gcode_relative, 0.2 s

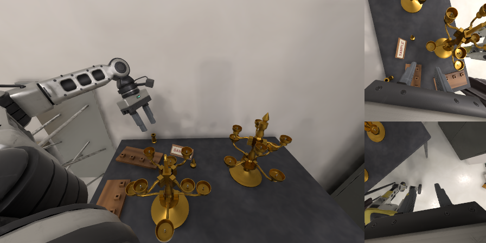R 333 -299 368, 18 7 -98, 34 -94 0, 47. L 344 447 263, 13 -40 -91, -95 -32 0, 47. Base. Head 42 33. Camera 106 60 558, 62 56 -54, 67 -74 0

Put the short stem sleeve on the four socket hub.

T2 G91 G1 X16.4 Y20.8 Z-18.9 A1.6 B0.7 C15.8 S46.5
